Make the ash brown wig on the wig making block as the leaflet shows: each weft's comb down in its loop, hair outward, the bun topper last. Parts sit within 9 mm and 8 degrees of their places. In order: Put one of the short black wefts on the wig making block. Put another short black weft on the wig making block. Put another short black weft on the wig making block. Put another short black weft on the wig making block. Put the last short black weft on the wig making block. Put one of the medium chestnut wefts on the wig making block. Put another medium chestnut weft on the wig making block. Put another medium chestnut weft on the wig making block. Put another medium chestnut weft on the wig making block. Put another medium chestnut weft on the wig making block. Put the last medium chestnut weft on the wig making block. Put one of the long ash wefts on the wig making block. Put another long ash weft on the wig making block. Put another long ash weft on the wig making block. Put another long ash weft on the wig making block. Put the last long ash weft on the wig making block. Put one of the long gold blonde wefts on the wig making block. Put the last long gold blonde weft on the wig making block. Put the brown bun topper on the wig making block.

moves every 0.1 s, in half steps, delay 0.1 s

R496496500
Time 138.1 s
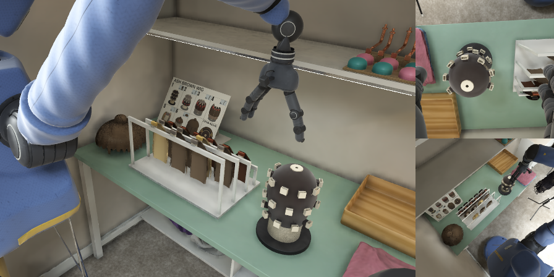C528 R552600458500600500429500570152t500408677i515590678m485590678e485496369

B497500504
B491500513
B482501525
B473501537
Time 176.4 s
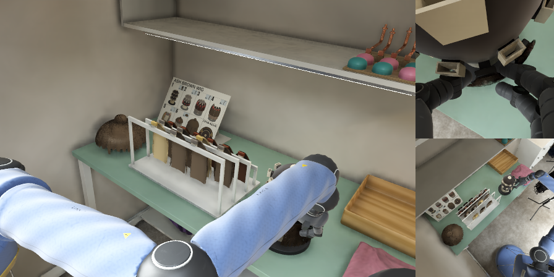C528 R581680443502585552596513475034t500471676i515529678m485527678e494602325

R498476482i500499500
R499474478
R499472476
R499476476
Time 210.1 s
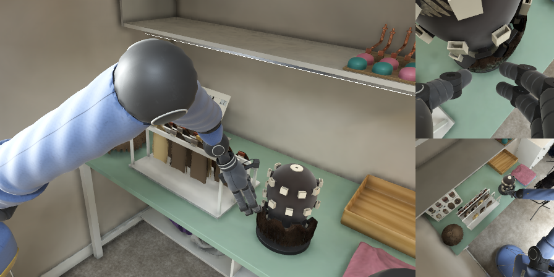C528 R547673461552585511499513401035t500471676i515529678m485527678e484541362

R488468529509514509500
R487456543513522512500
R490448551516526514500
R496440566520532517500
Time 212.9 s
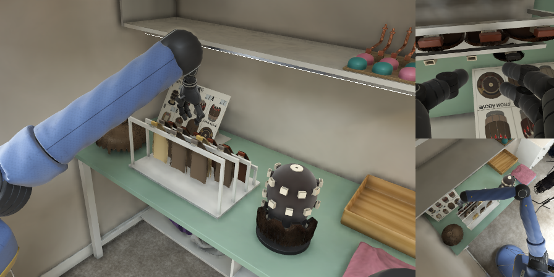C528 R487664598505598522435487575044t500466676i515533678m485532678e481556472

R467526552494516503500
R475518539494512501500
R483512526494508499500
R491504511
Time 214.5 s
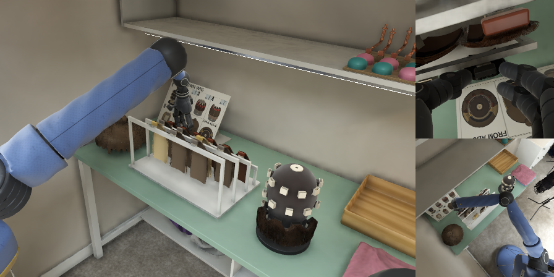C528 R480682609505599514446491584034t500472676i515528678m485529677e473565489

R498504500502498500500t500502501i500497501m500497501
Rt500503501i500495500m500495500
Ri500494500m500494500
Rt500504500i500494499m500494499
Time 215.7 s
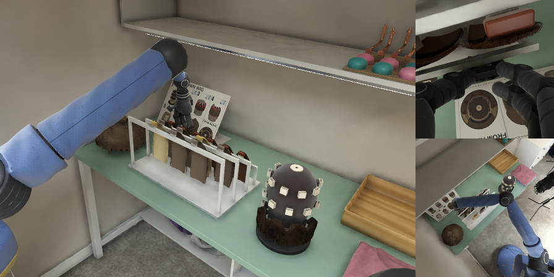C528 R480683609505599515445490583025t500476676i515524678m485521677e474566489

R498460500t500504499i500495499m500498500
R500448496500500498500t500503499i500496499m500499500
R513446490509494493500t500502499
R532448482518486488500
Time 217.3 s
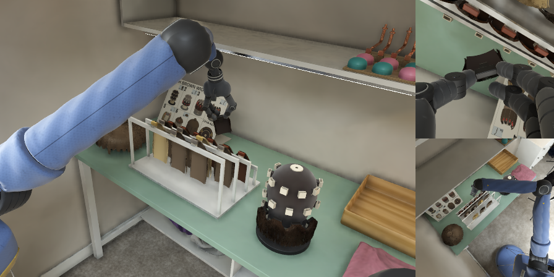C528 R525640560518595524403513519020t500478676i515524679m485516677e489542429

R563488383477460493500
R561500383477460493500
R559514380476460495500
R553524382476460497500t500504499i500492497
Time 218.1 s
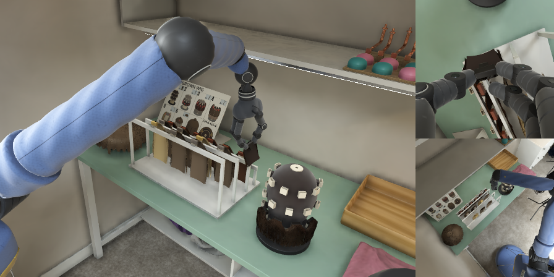C528 R548648510514599505413515453021t500477676i515523678m485517677e490539405

R494566399476464497500
R484566419477468493500
R479566439477472489500
R481560455479478487500
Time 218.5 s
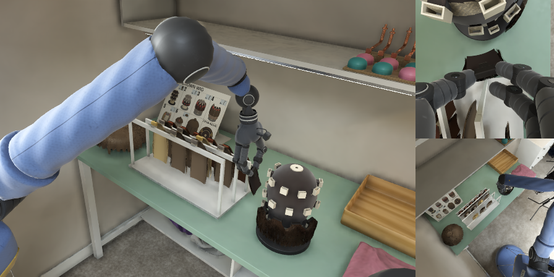C528 R547664489518598492429508430021t500477676i515523678m485517677e489538402

R500546470483488488500
R517534478489494489500
R524524483493498489500
R524514487497500492500
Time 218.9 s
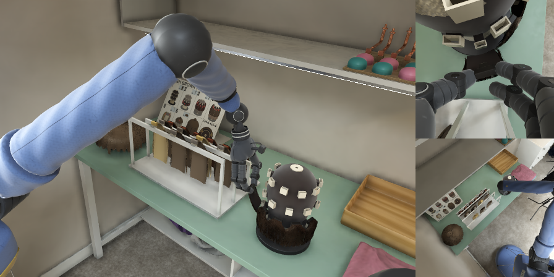C528 R549674483527595484436505423021t500477676i515523678m485517677e490538407

R513504494499500494500
hold
hold
hold
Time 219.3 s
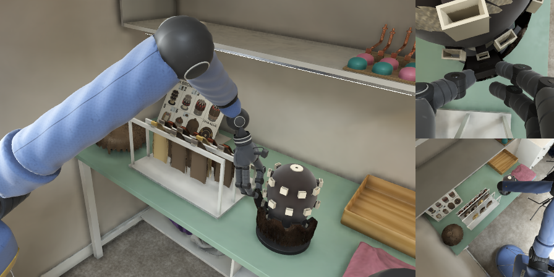C528 R551676482531594483436507423021t500477676i515523678m485517677e490539408

R505498495497500492500
R511500493494500485500
R511502493492500481500
R511502493494500481500
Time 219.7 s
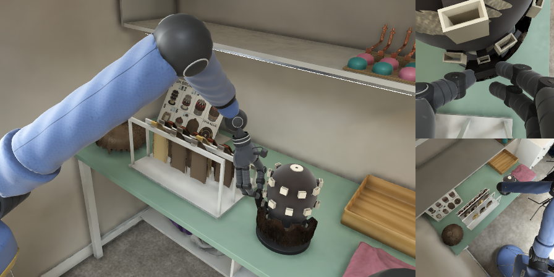C528 R554676481537591480437509423021t500477676i515523678m485517677e489538413

R509502493494500485500
R509500493496500487500
R505504495
R500506496
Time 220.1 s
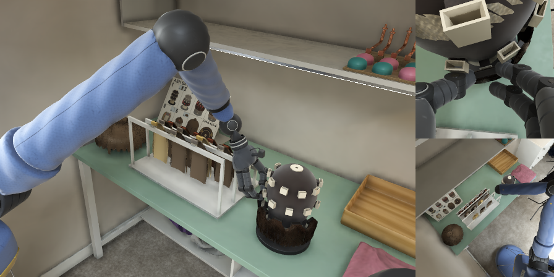C528 R556677480546586477438512423020t500477676i515523678m485517677e488537417

R500508496t500503499i500494498m500501500
R500508496t500501500i500495499m500502501
R500508496
R500506496t500502500
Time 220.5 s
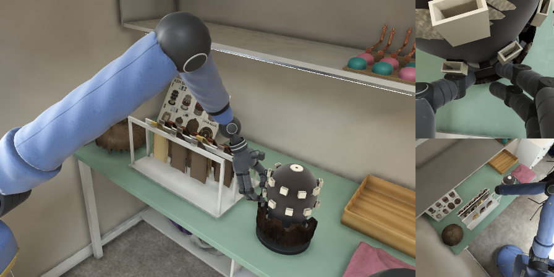C528 R557679480547585477438512422022t500477676i515523678m485518677e489539418

R500506498
R500504498
R500502498
hold
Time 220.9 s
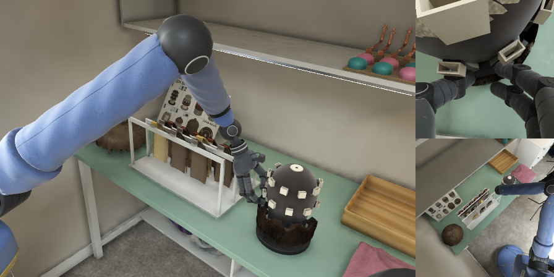C528 R557681480546585476438512422022t500476677i515523678m485519677e490540418

hold
hold
Rt500501500i500498500
Rt500500499i500499500
Rt500498500i500501500m500502500
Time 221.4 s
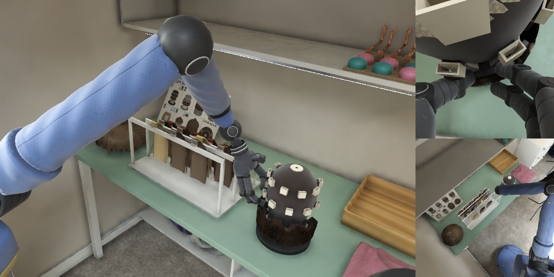C528 R557681480546585477438512423023t500476677i515523679m485519677e490540418

Rt500497500i500503500m500503500
Rt500496500i500504499m500505500
Rt500495500i500505499m500507500
Rt500497500i500503499
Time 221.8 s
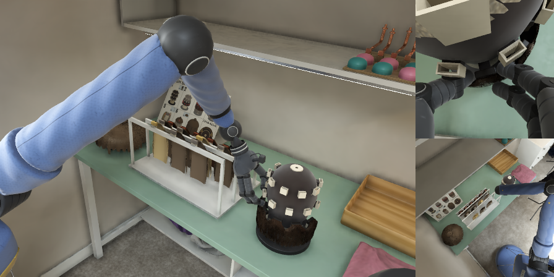C528 R557681480546585477438512423031t500472676i515527678m485524678e490540418

Ri500501500
R496492500
R492486501502500502500
R488480503501500504500m500501500
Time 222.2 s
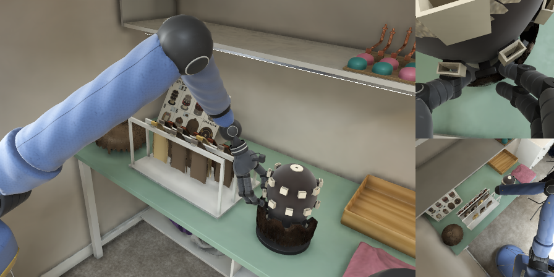C528 R557680480546586477438512423035t500471677i515528678m485527678e489539417

R485476504503500506500
R483472506505500511500
R483468506504500515500
R483468506504500515500
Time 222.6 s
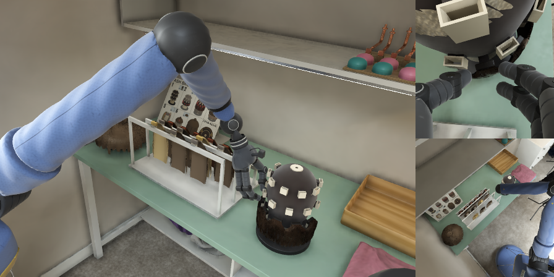C528 R553675481539590479437510423035t500470677i515528678m485528678e488537413

R483470506506502513500
R488478503505502511500
R494488501
R496496500
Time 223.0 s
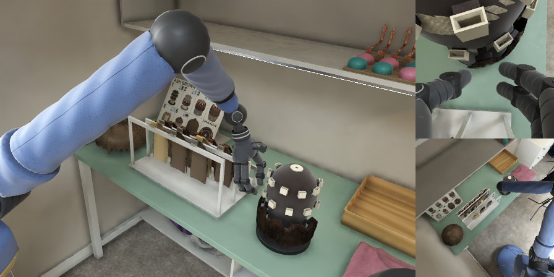C528 R551671483533593482436508423035t500470677i515528678m485528678e488536409

hold
hold
R499488506504506500500t500495500i500505500m500505500
R502480516510516501500
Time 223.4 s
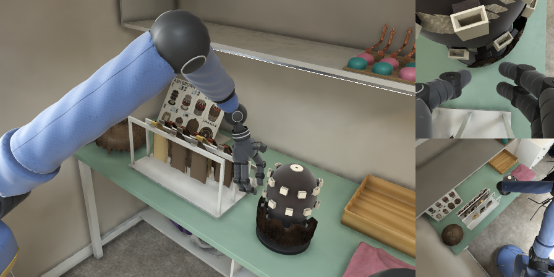C528 R551671483532593482435508425036t500470677i515529678m485529678e488537409

R505474523516524502500t500496500i500504500
R507470527518530502500
R510462533522536505500
R511456540524544505500
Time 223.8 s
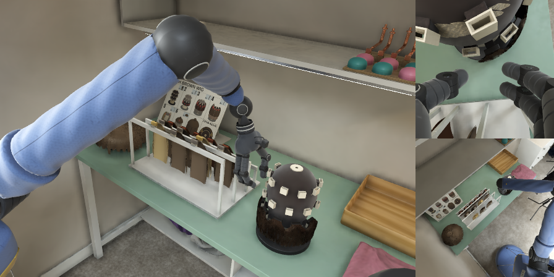C528 R553665490527596488420515443044t500466677i515532678m485533678e490539406

R513452544526550505500
R512452548526554505500
R508458551526556505500
R503468557525558507500
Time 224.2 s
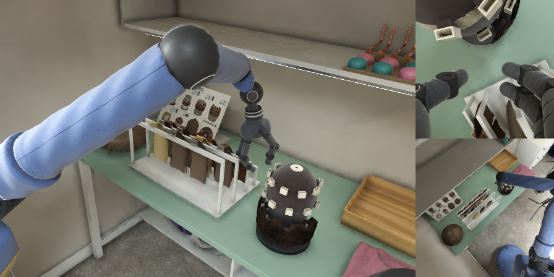C528 R556656500519598498403519482044t500466677i515533678m485533678e494544405

R497478560523558507500
R490488563523558507500
R482496566521558507500
R476500564521558507500
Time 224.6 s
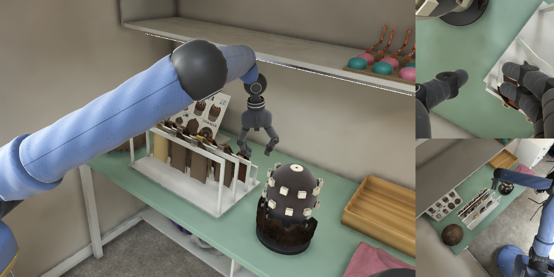C528 R554653515514599507405512529044t500466677i515533678m485533678e499551408

R475504559521556509500
R473506557521556509500
R473508553519550508500
R476506545517542508500
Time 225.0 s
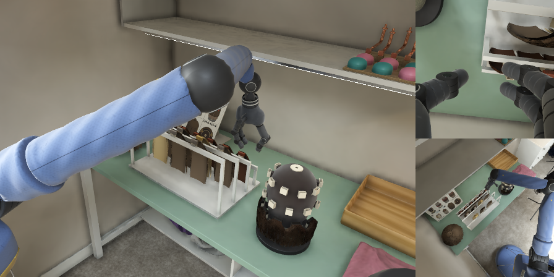C528 R549655528513598515425500566044t500466677i515533678m485533678e503559411

R481506538515536508500
R482504530513530508500
R485506522511522505500
R490502515508514503500
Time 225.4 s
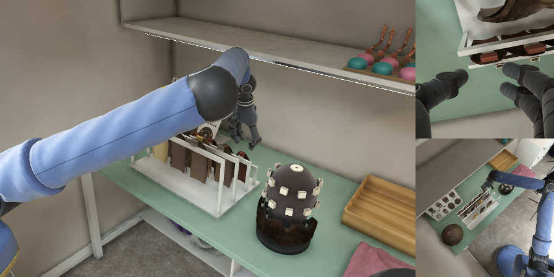C528 R546657535512597521442490581044t500466677i515533678m485533678e505564412

R493498507504508502500
hold
hold
hold
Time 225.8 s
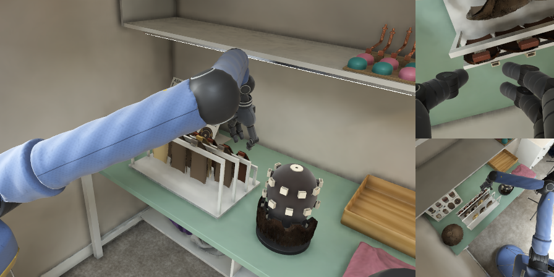C528 R545657537511597522445488583044t500466677i515533678m485533678e506565412

R499512496t500501500i500499500
R500528496502498498500t500504499i500497499m500498500
R500534498t500503500i500497500
R498532498i500499500m500499500
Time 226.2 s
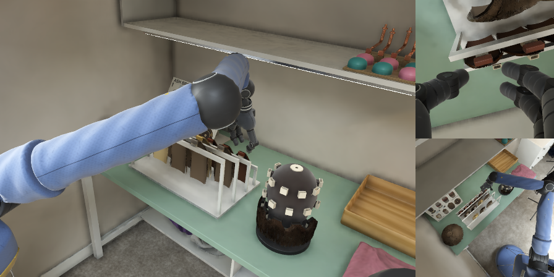C528 R546663536512597523444487582040t500468676i515531678m485532678e507568411

R496528498t500504500i500497500m500497500
R496522498500500500500t500501500i500499500m500500501
R498514498t500503499i500497500m500497500
R498510498t500499500i500500501m500499500
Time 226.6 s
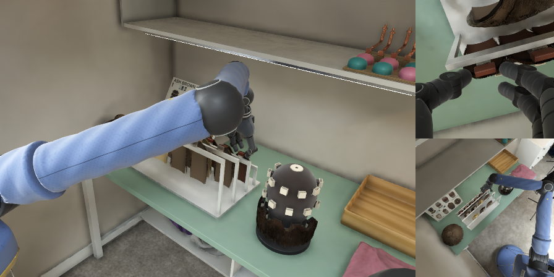C528 R546668536512597523444487582037t500471676i515529678m485530678e509571411

R498504498
Rt500498501i500501500
Rt500502501i500495500m500496500
Rt500503500i500494499
Rt500504500m500495500
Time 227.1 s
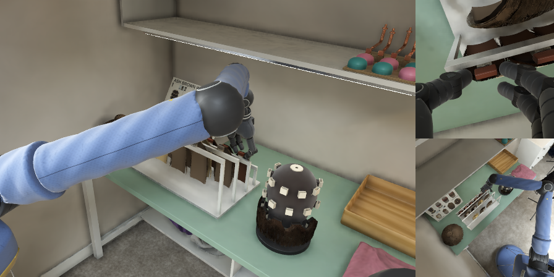C528 R546669536512597523444488582033t500472676i515527678m485528678e509571411

Rt500505500i500494500m500495500
Ri500499500m500496500
Rt500503500m500496500
Rt500501499i500497499m500499500
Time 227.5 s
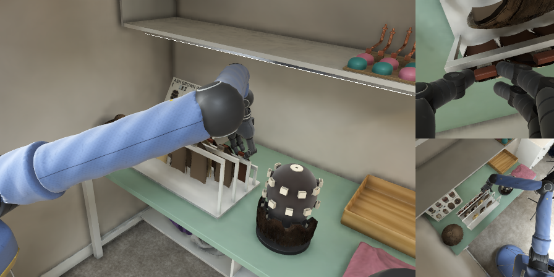C528 R546669536512597523444487582025t500476677i515524679m485523678e509571411

Rt500504498i500494498m500498499
Rt500505498i500493498m500498499
Rt500506498i500493498m500497499
Ri500493498
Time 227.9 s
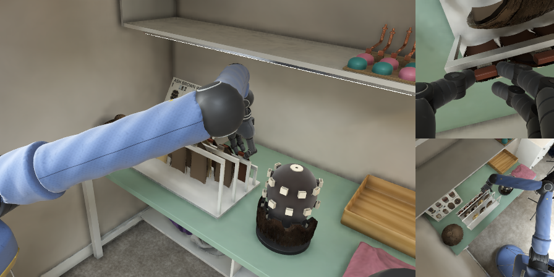C528 R546670536512597523444487582022t500477676i515524678m485520677e509571411

hold
hold
R498486500
R498474500
R496460498
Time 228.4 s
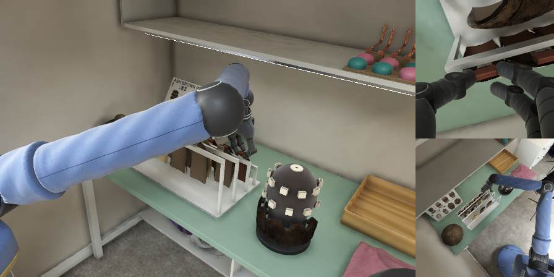C528 R546668536512597523444487582021t500478676i515524678m485519677e508570411

R500450496t500503500i500494499m500501501
R518450486498506498500t500501500i500495499m500502501
R536456472499512496500
R552462456499516494500t500502499m500501500
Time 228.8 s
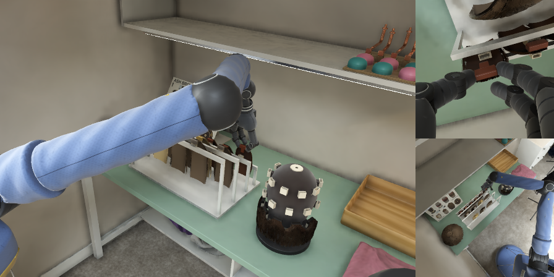C528 R549659535513597522447488584022t500477676i515524678m485520678e507566409

R559464443499518492500i500496499e497490477
R554464434501520494500t500504499i500495499e488472468
R541462428502522496500m500499499e485470456
R515462425504522500500e482466447
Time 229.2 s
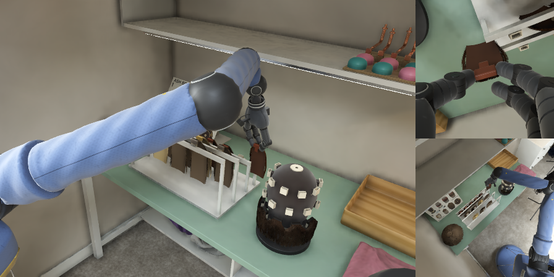C528 R561652522520596520459490590023t500477676i515524678m485520678e504561400

R493466427505520505500t500503499e471452444
R470464418505520511500m500501500e455432436
R453464406506522517500e440420428
R449468393504524521500t500504499m500500501e449444421
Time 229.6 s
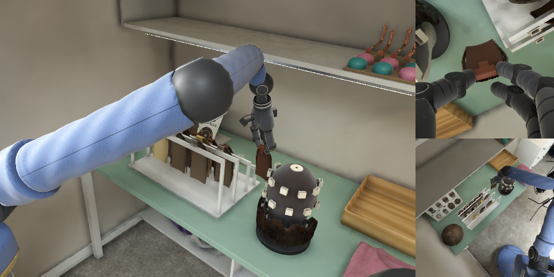C528 R558645505518596521474484595022t500477676i515524679m485520677e494547384

R452476383499524524500i500494498m500499500e470482416
R467484379497524524500t500506499i500493498m500498500e481500425
R483490375491524523500t500506498m500498499e479496439
R502490373487522521500i500492497m500498499e481490461
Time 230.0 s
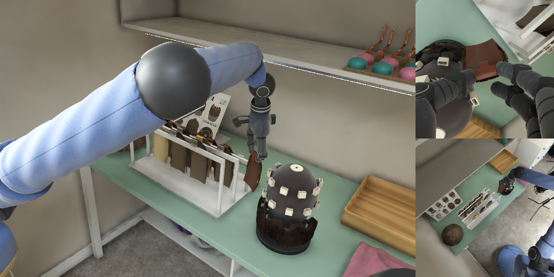C528 R550641479507598520495481598021t500478677i515524679m485519677e487543365

R517492375486522518500e482482484
R537494378482524514500t500506498i500491497m500498500e476468511
R553496384482524512500t500507498e486468535
R570496394483526510500
